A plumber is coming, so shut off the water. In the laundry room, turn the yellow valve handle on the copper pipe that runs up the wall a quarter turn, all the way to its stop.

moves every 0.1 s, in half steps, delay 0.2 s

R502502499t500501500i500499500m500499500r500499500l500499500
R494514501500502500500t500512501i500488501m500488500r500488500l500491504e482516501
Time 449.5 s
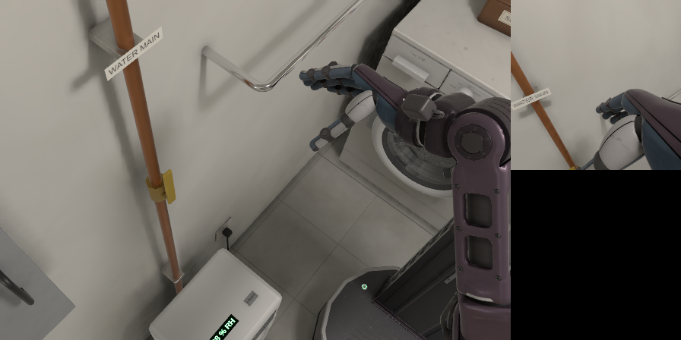C561 R525627344419558494493500600081t513490603i518589604m503590605r489590602l476588586e581654282

R483534506500506500500t500511501i500486501e455544503
R467560511500512500500t500514500i500487500m500488500r500489500l500493504e439570507
R454580513499516498500t500502500i500499500m500499500r500494500l501495502e438584509
R447590513499518498500t500516500i500493500m500495500r500494500l501494502e446592511
R450592514499518498500t500503500i500497500m500495500e454598513
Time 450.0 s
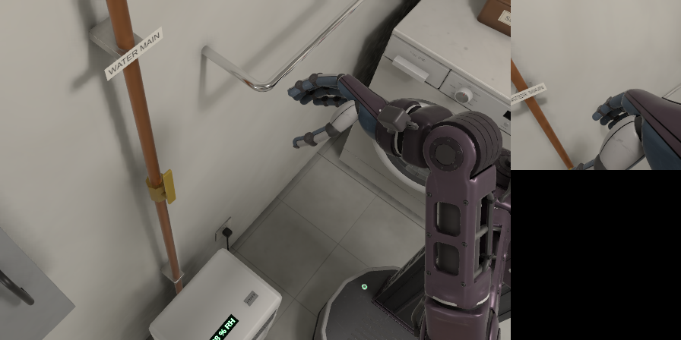C561 R520635346418558499499500600059t513503604i518574605m503577605r490577602l476579590e574661283

R450592514500518500500t501519499i500490500
R452592513500516500500t500496500i500501500e468592524
R452594513501518497500t500495500e471596529
R452594513501518497500e476590533
R452594513499518498500e485584533
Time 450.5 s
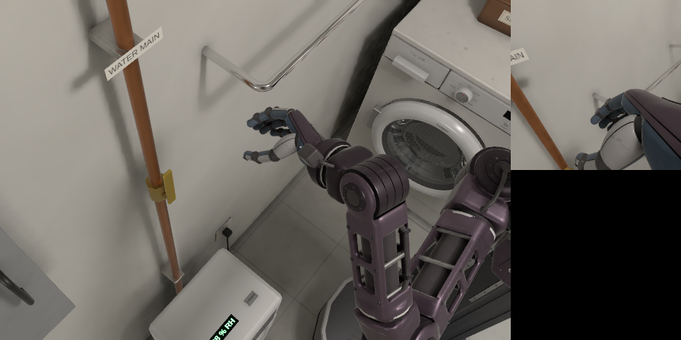C561 R507658349420558511514500599045t513513605i518569606m503572605r490572602l477574592e563685286

R452592513500518500500e492574530
R453594512500518500500
R454592509500518500500e502550520
R454594509499518498500e504534511
R453594507499518498500e503524510
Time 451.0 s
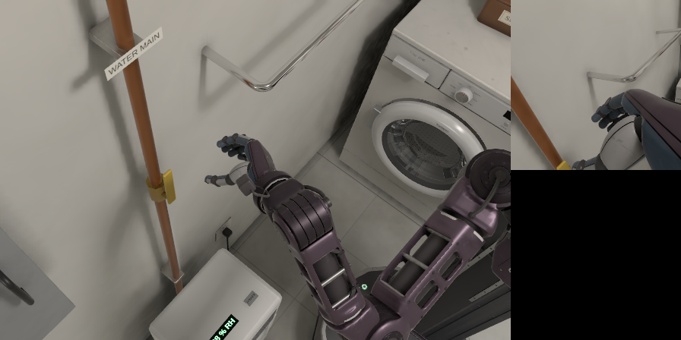C561 R495681353423559524529500596052t513507605i518572605m503572605r490572602l477574592e560706294

R459584506499516498500e502516508
R468568505500512500500e499504503
R481544504500508500500e500500500
Re501498497
R502504499
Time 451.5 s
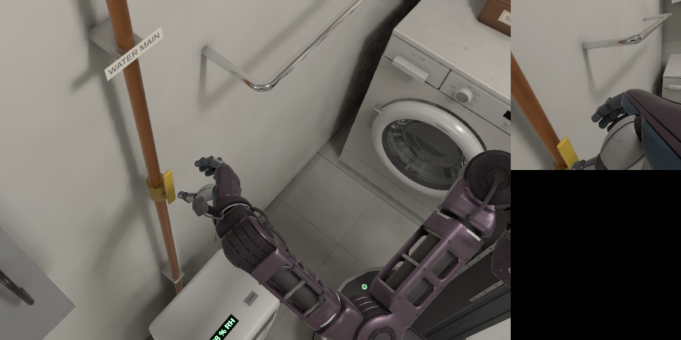C561 R484701356427560534542500591052t513507605i518572605m503572605r490572602l477574592e560712297

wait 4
R503500498
hold
hold
hold
R486514508t500501500r500497500l500497500
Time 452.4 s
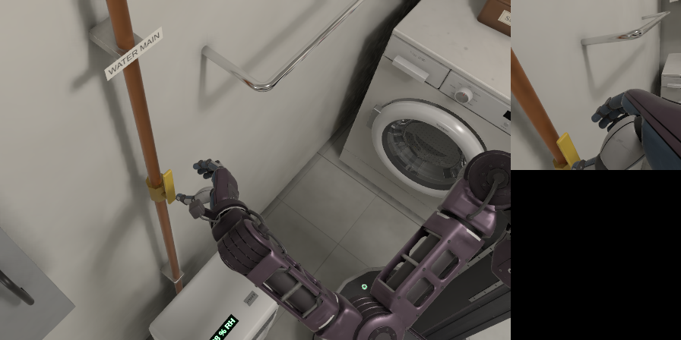C561 R484702355428560534543500590052t513507605i518572605m503572605r490572602l477574592e561711297

R470528516t500511500i500495500m500497500r500494500l500495500
R461538521500498500500t500504500i500496500m500495500r500496500
R462536518t500504500i500495500m500495500r500495500l500495500
R470528516t500502500i500495500m500495500
R477522512t501511498i500495499m500498499r500495500l500496500
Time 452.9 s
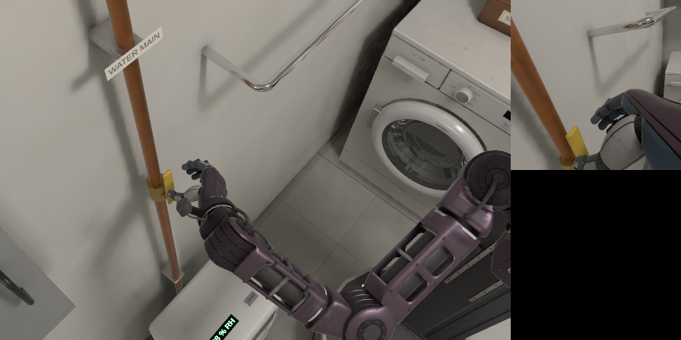C561 R478708359428560534542500591043t513513605i518568605m503568605r490567602l477569592e558713300

R485514507t502526493i500487497m500494498r500496500l500497500
R493508504t500504500i500497500m500498500
R498504501t501514496i500490498m500493499r500496500l500496500
Rt499490502i500504501m500499501r500499500l500499500
Rt499489502i500504501
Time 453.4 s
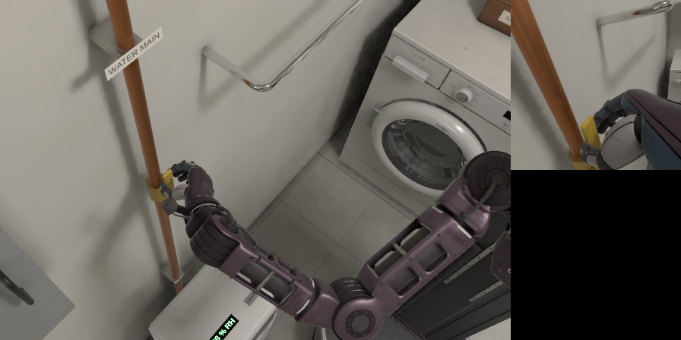C561 R473712361427560534542500591022t513525603i518558604m503562605r490562602l477564592e554714304

Rt499492502i500504502m500497501r500495500l500495500
Ri500502501l500495500
Rm500495500r500495500
Rt500501500m500495500r500494500l500495500
Rm500495500r500495500l500495500
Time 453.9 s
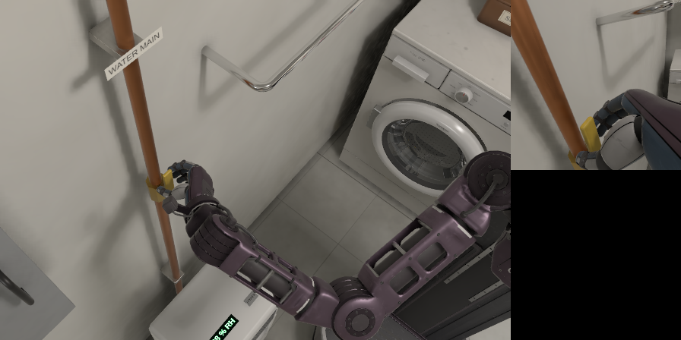C561 R473712361427560533542500591028t513518605i518561606m503557605r490556602l477558592e554714305

Rt500502500i500499500m500499500r500497500l500497500
Rt501519495i500490498m500496498r500500499
Rt504535485i499481494m500492496r500501500
Rt506541475i499476490m500488494
Rt505535478i499483492m501486493
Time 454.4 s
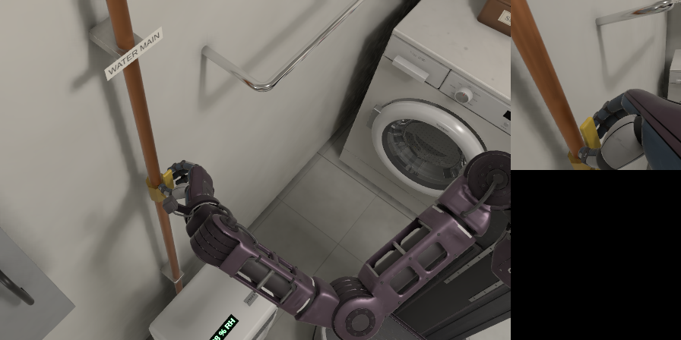C561 R473712361427560533542500591016t513526604i518555605m503554605r490551602l477554592e554714304

Rt505535479i500482493m501482493r500497500l500498500
R504498495508500498500r501493497
R498500489517500494500m501482493r501492497
R490502480527500491500i497485493r501492497
R485502474535500488500
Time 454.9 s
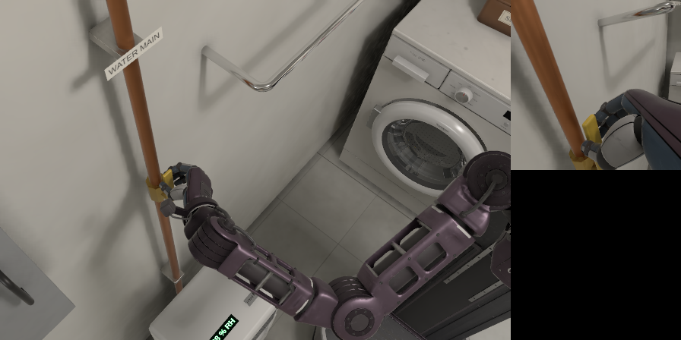C561 R472712360428560535541496591010t514530603i520549603m502556605r489552602l477552592e554714305

R480506467538498486500t503533479i498483492m501481491
R478510464540496485500
R477514462538494486500t502531480i500480491m502480490
R477516465538494486500
R479520466538492486500
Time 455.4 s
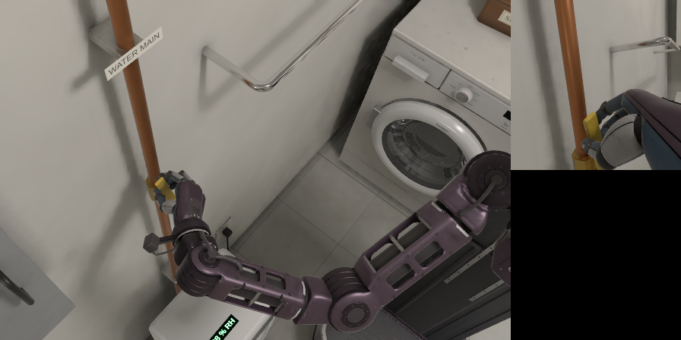C561 R469713357436556552538464585009t515532602i520551604m499555605r489552602l477552592e553718309

R480524467538490486500m506480491r502494498
R479526468537490485500
R480530470537490485500e500508512
R483530473537488485500t501531481m501480491r502496500e504510507
R490532471536488486500m499485493r502492497e505514509
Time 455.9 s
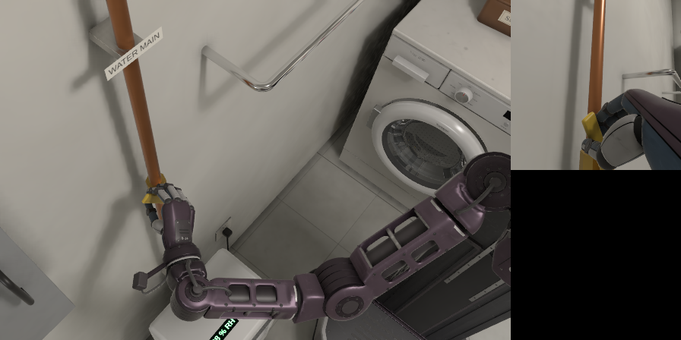C561 R465716352440547565526434571009t514533602i517552604m504555606r488553601l477552592e552721315

R497532472536488483500t501529483i500480492m500488495r501488496l500496500
R500532469537488480500t504529480m502491496r500493498
R502532473535490481500
R503534475535488481500
R503536477534488479500m500491496r501493498l501497499
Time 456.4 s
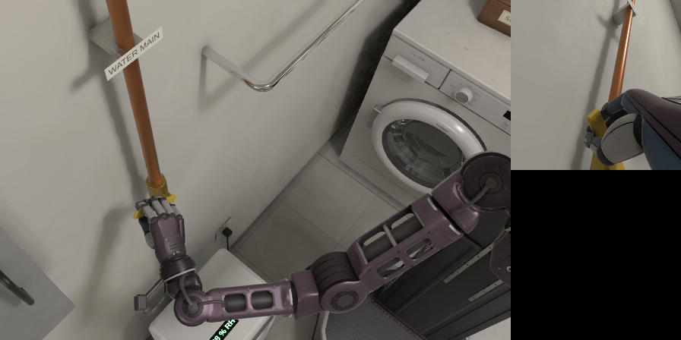C561 R461722349440535572508413549000t516539600i518551603m503546603r489555602l476549592e552725319

R504538479535486477500
R505540481533486478500
R507540484532484479500
R509540488528484481500l501499500
R510538489525484483500
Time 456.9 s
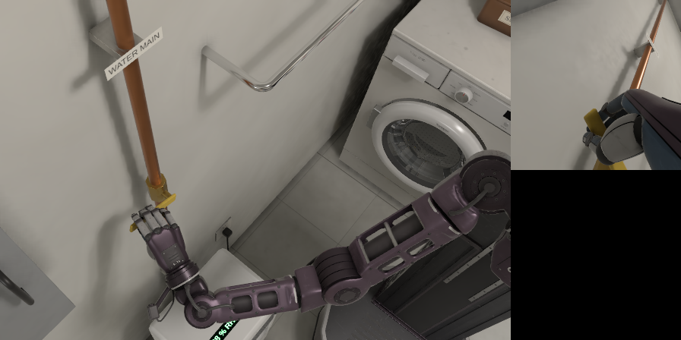C561 R459729347441526576486404522000t517538601i518552604m503546603r490554602l476549591e555731323

R509532492520486486500
R509526492513488490500
R509520492507490496500l501500501
R509516492
hold
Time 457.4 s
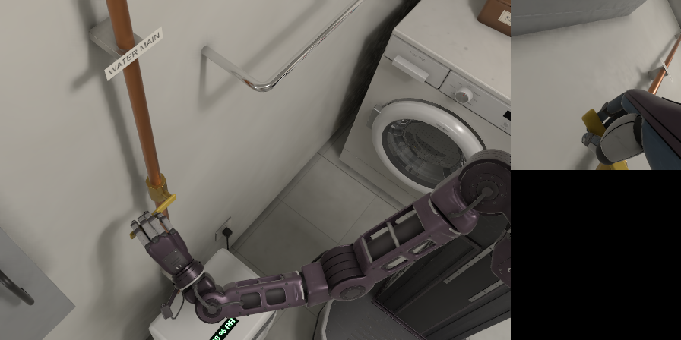C561 R459733346440521577471404504000t518537601i518552604m503546603r490553602l476549590e559736327

hold
R510518494502490496500
R511522496508488493500
R511522496506490494500
R509518495
hold
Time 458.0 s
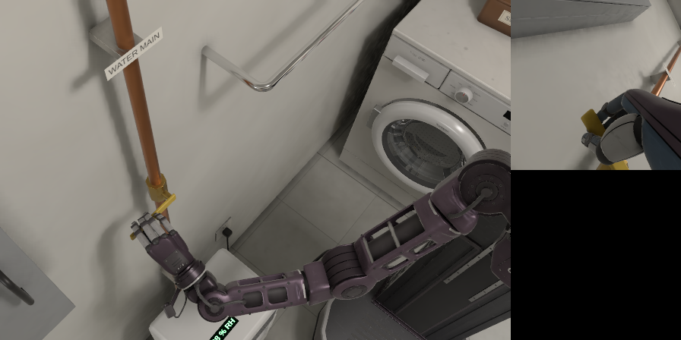C561 R460734347439520577468405499000t518537601i518553604m503546603r490554602l477549590e560738328

hold
R508514493495492503500t500523485i499481493m501493496r500495498
R508510493490494506500t500509496i500493499m500497499r500498500l500500501
R508508493489496509500t500499500i500501500m500501500r500501500l500501500
R508506493491496508500t500497500i500503500m500502500r500503500l500503500
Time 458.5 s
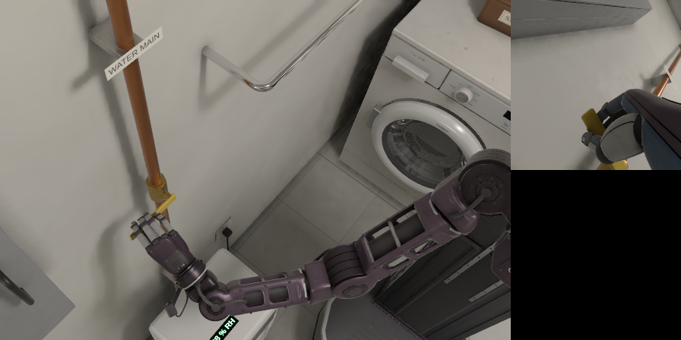C561 R460734347439520576468405498001t518537601i518554605m503547604r490554602l477549590e560738329

R508504493494496506500t500496500i500503500m500503499r500504499l500503500
R508502493t497478502i499515500m500514499r500515499l501513501
R511502491t496466503i499530499m500530498r500525498l500530498
R514500489t496469502i499529498m501530498r500523499l501531495
R524500481t497481500i500511498r500511499l501515497
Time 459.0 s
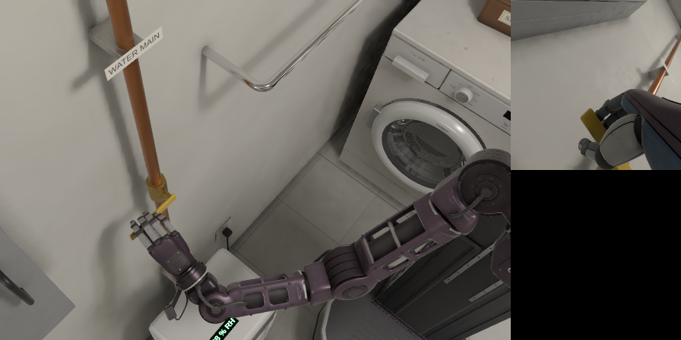C561 R460735346437521575471404503026t517524603i518567606m503560605r490566603l477560592e560738328

R535500472497500502500i500495500m501505500r500501500l501501500
R551498457487500510500t499497500m500498502l500497502
R564496447478500518500l499499500
R570496442472500524500m500498501
R569496444469500526500
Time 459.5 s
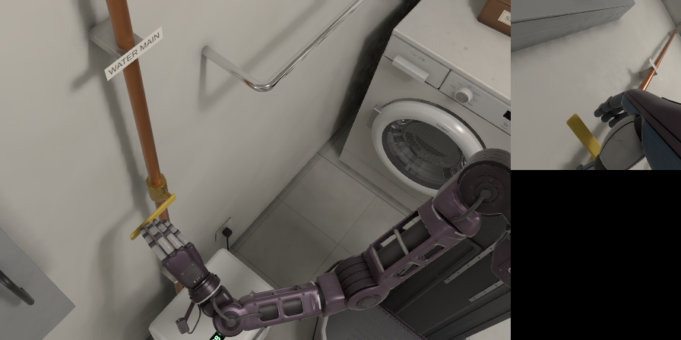C561 R468735339436523573475403508071t513499605i518581605m503583605r490581602l477581590e567741324

R561498449471500525500m500499500
R549498461476502522500
R529500478485502514500
hold
hold
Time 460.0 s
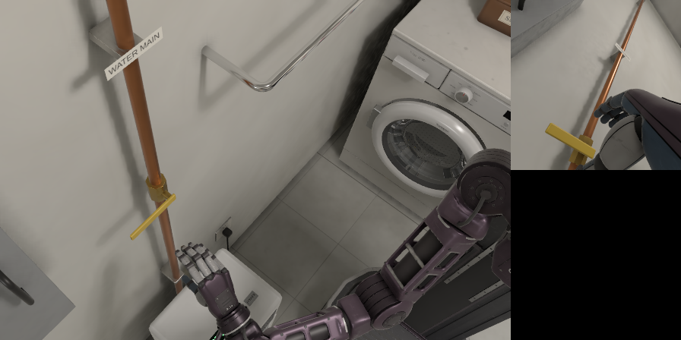C561 R483734326431526567494405531070t513498605i518581605m503581606r490581602l477578590e577743316

R500500500
hold
hold
hold
hold
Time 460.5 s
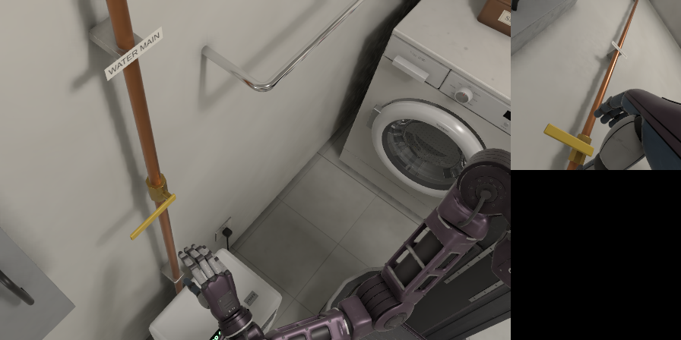C561 R483734326431527567495405532070t513498605i518581605m503581606r490581602l477578590e578743316

hold
hold
hold
hold
hold
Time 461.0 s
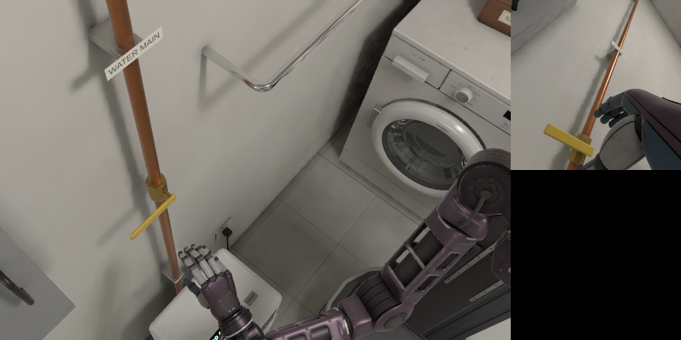C561 R483734326431527567495405532070t513498605i518581605m503581606r490581602l477578590e578743316

done
